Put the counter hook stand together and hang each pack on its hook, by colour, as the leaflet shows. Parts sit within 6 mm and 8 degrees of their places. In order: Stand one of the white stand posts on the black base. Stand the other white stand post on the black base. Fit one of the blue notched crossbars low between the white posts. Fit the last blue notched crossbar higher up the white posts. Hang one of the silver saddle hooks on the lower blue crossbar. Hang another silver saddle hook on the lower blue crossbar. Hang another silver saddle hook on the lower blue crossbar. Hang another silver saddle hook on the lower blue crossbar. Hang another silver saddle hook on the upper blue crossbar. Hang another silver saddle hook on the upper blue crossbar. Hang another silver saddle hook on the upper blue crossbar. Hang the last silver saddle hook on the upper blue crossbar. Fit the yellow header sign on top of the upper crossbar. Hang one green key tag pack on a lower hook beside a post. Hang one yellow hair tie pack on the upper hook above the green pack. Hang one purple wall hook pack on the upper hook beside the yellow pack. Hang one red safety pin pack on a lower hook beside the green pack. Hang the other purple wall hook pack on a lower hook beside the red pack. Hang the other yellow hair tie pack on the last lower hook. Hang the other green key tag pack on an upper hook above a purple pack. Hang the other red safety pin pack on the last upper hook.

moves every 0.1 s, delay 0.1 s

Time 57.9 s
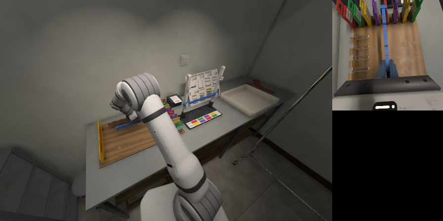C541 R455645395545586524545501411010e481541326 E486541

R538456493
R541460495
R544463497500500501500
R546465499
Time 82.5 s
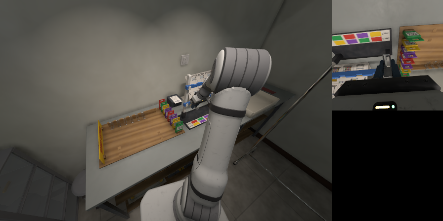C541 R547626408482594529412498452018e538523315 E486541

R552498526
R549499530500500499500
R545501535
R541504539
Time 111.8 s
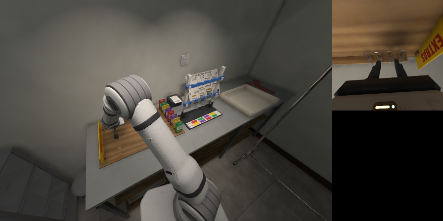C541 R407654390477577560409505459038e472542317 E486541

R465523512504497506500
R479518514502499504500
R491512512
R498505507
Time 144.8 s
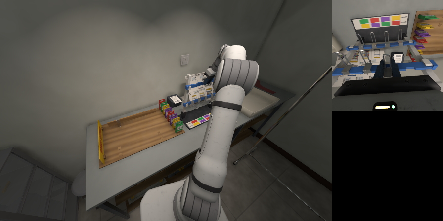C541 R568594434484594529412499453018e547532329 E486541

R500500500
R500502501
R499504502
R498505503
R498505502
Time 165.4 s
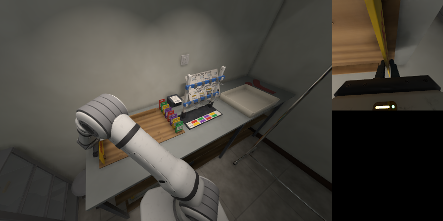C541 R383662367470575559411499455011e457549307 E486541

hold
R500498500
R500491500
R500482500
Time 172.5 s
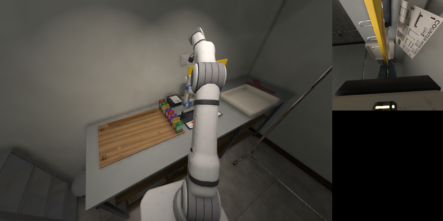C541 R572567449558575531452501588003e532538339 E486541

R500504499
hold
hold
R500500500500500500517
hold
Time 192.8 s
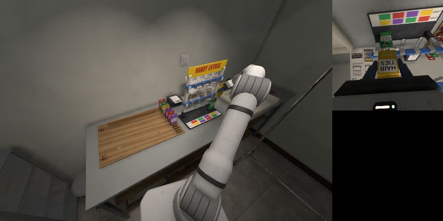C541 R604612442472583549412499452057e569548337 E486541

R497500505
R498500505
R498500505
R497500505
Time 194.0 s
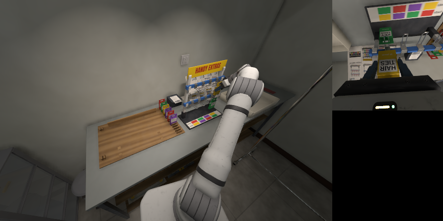C541 R600613448472583549412499452057e568551341 E486541

hold
R500500500500500500504
hold
R501497498
R503490493
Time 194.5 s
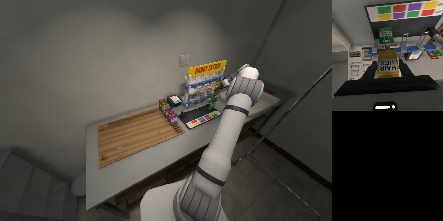C541 R600613448472583549412499452061e568551341 E486541

R505484489
R507480488
R509485485500501498500
R513495478500502494500
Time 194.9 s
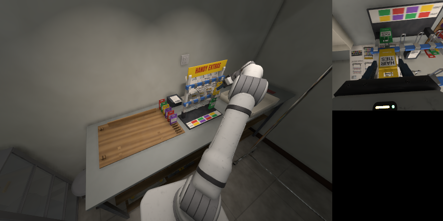C541 R603607444473583549412499452061e568549338 E486541

R511504469500502492517
R503512462501502492500
R490517459502502494500
R476520460502502498500
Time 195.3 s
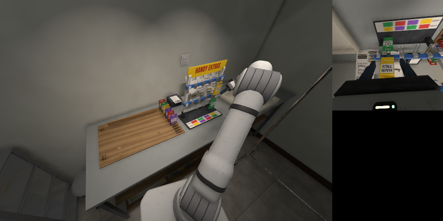C541 R605610431483584551411509455074e565539329 E486541

R466521464503502501500
R459521469503501504500
R454520472503500505500
R451519476503500506500
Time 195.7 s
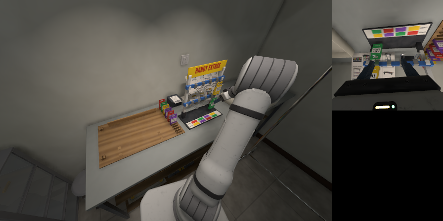C541 R591618416482581556410509458078e556528317 E486541

R449519479502500506500
R448519482502499506500
R448519484502499506500
R448519485502499506500
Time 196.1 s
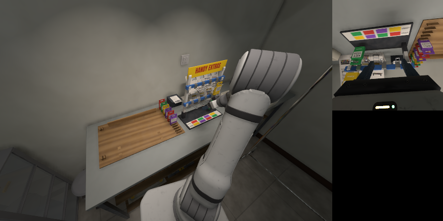C541 R572625408477578558409504458078e548523310 E486541

R447519487501499505500
R446519489501499505500
R446520491501499504500
R447522493500499503500
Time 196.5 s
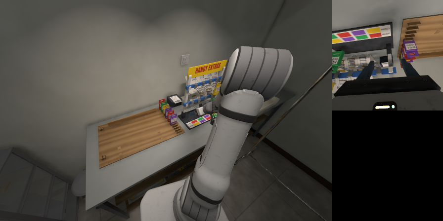C541 R547635402470574560410498457078e542521309 E486541

R448524495499499501500
R448526497499499499500
R453528501498499498500
R461529507498499497500
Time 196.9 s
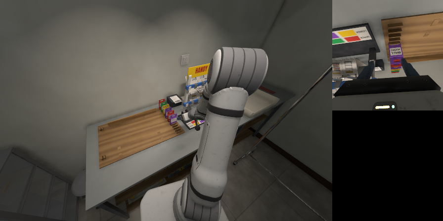C541 R525645400469575559410497456078e535523314 E486541

R472527510498499497500
R484520510
R494511508
R499504504
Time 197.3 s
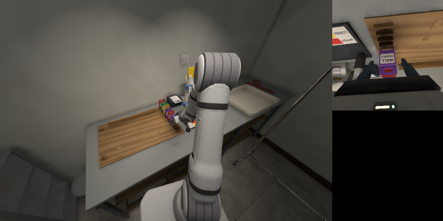C541 R516655403471577556411500455078e530527325 E486541

R500501501
hold
hold
R498504503
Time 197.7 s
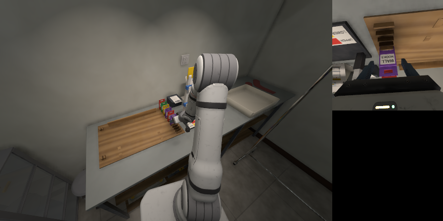C541 R515656404471577556411499455078e530528326 E486541

R496509507500500500490
R494515511
R494517513
R495514511
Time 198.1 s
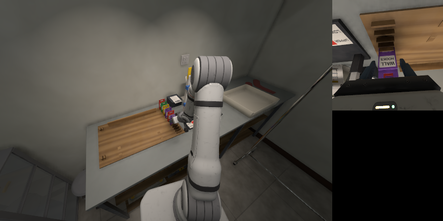C541 R514660407471577556411499455067e529531331 E486541

R497509508
R498504503
hold
R500500500
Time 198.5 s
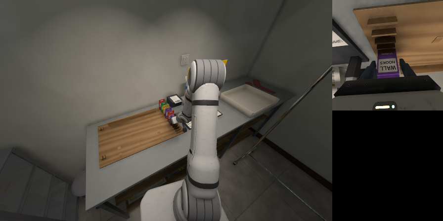C541 R512664410471577556411499455068e529535336 E486541

R500500500500500500486
hold
hold
hold
hold
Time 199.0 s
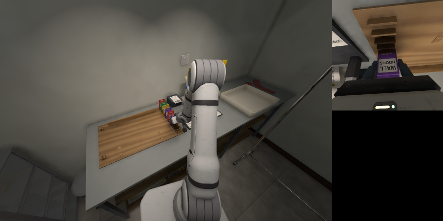C541 R512664410471577556411499455057e529535336 E486541

hold
R500498500
R501491500
R501483499
R506477497
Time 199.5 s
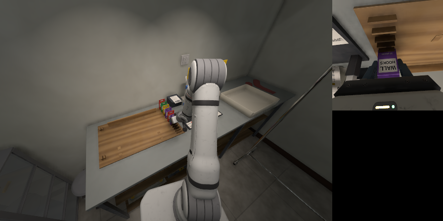C541 R512661410471577556411499455057e529534335 E486541

R513474495
R526471491501500500500
R538468487
R545468485501500499500
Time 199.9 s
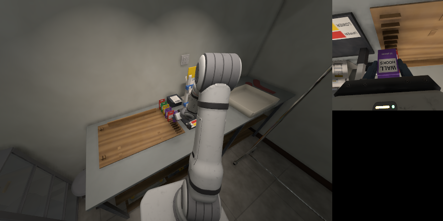C541 R518652408471577557411500455057e531528325 E486541

R548469487501500499500
R548471489
R550471491
R551472493
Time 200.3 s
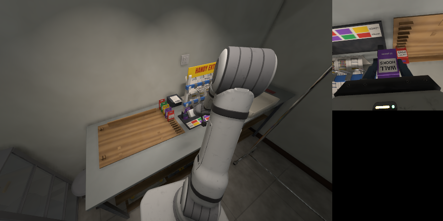C541 R540637402471576558411501455057e538522312 E486541

R551473495500500500500
R551474499
R551474502500499500500
R551475507
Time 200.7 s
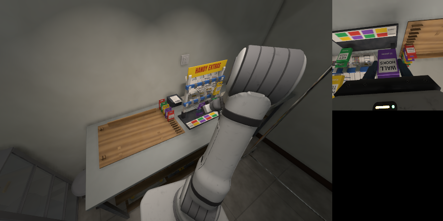C541 R558627401471576558411500455057e543520306 E486541

R550475511499499500500
R548477518
R545479525499499501500
R539482534499499501500
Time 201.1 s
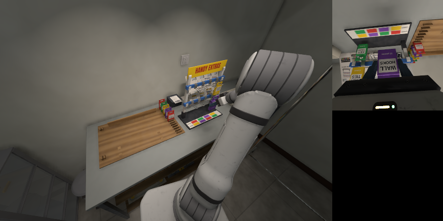C541 R582616407470577557412499453057e551523308 E486541

R531485540499499500500
R516491541
R502496538501500499500
R494500528
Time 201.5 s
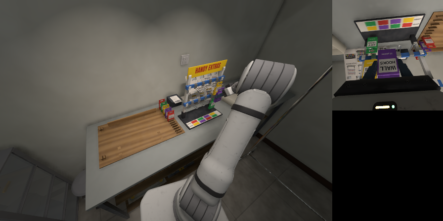C541 R592611423468577555412498452057e560531319 E486541

R492501519
R495500509
hold
hold
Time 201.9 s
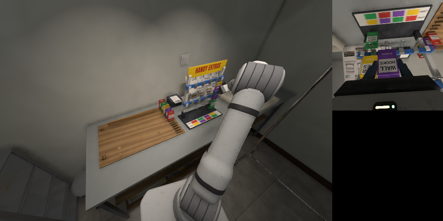C541 R590611430469577555412499452057e560534324 E486541

R500500499
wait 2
R499500501
R498501503
R498502504
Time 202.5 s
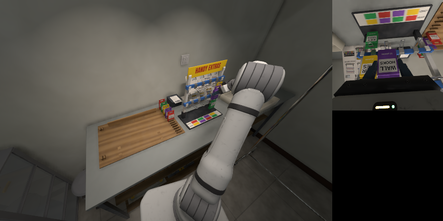C541 R589611430469577556412499452057e560534325 E486541

R498502505
R498500505
R497500505
R497500505
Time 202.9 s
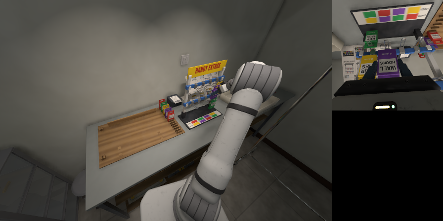C541 R588612432469577556412499452057e560535326 E486541

R497501505
R497501505
R497501505
R497501505
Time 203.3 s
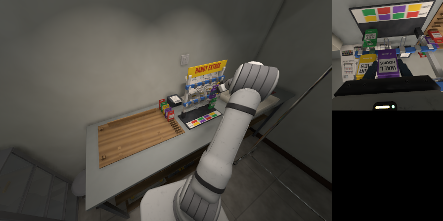C541 R587612434469577556412499452057e560535327 E486541

R497500505
R497500505
R497500504
R497500504
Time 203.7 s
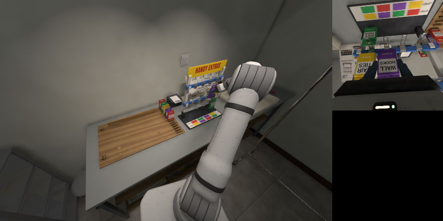C541 R586613437469577556412499452057e559536328 E486541

R497500505
R497500505
R497500505
R498501504
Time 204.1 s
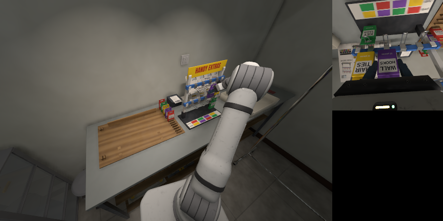C541 R585613439469577556412499452057e559537330 E486541

R498503503
R499503502
hold
hold
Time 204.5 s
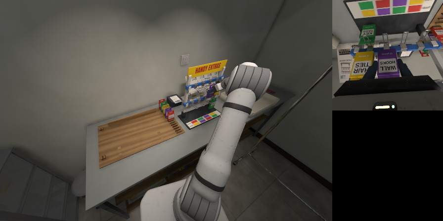C541 R584614440469577556412499452057e559538331 E486541

R501500500500500500510
R500500500500500500503
R500499499
R502493496
R505487491
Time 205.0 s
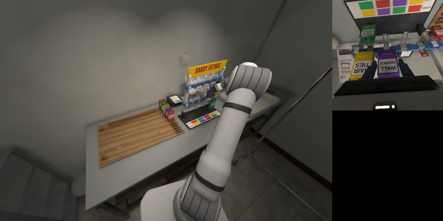C541 R584614440469577556412499452060e559538331 E486541

R507483487
R507483485
R504492481500501500500
R499503474500501501518
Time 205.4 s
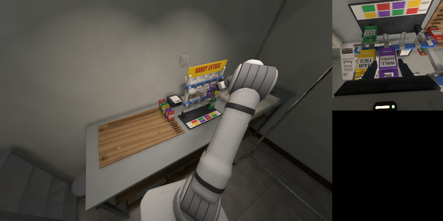C541 R587608435469577556412499452060e559535327 E486541

R492515466501501501500
R486522461501501501500
R479528460501501501500
R474529462502501502500
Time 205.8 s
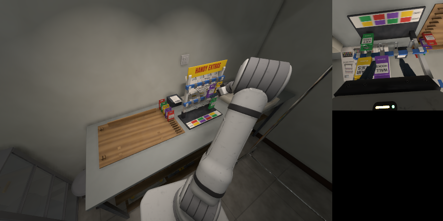C541 R585611424469576557411499453067e556529318 E486541

R469530466
R464529471501500501500
R459528477501500501500
R456526481501501501500
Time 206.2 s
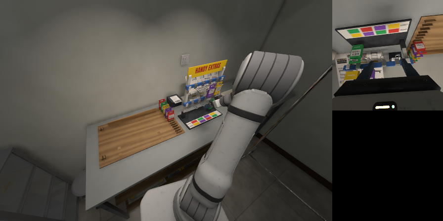C541 R571625408468574560411498455078e550524311 E486541

R452524487501501500500
R449522493501500500500
R448519499501500500500
R448517503501500500500
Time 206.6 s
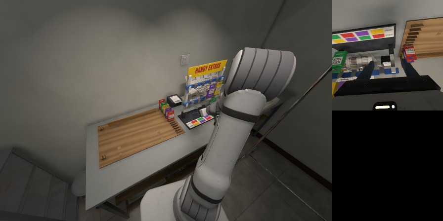C541 R552635402469573561410499456078e544522311 E486541

R447516507501499500500
R447516511
R449517514501500501500
R452520515501500501500
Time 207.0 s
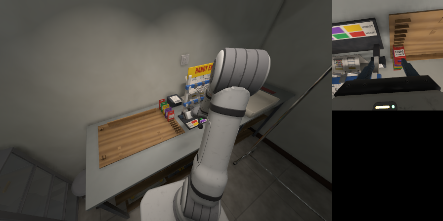C541 R530642404469572562411500455078e536523316 E486541

R461524517
R471526518
R483522516
R491515511
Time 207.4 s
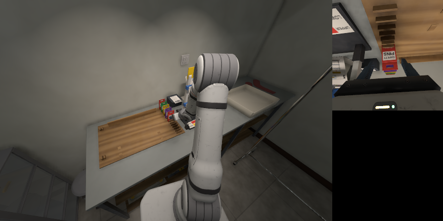C541 R513652410468572562411500455078e530529328 E486541

R497507506
hold
hold
R500499500
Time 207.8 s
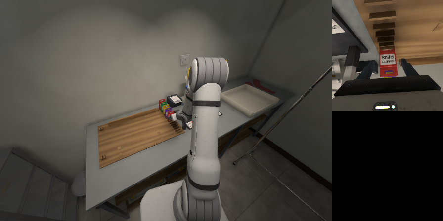C541 R511656414468571562411499455078e529532333 E486541

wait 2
R498504504
R496508508500500500490
R494513513
R493515514
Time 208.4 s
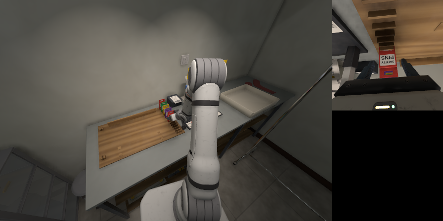C541 R510658415468571562411499455077e528534335 E486541

R494513512
R496509508
R498504504
hold
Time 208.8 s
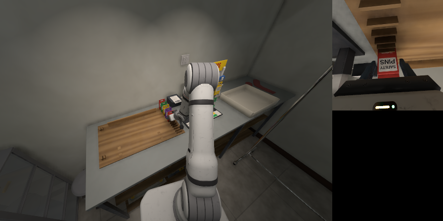C541 R507663420468571562411499455068e527538341 E486541

hold
R500499499500500500486
hold
R500500500
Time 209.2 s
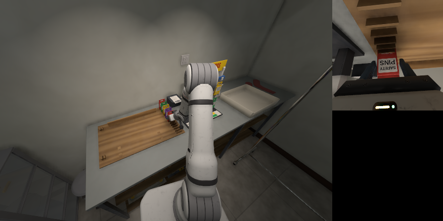C541 R507663420468571562411499455067e527539341 E486541

hold
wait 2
R500499500500500500497
R500492500500500500497
R501483499500500500497
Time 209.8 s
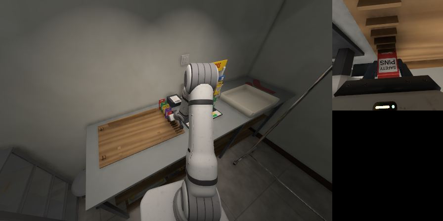C541 R507663420468571562411499455057e527539341 E486541

R506476495
R513474491
R525475482
R537477476
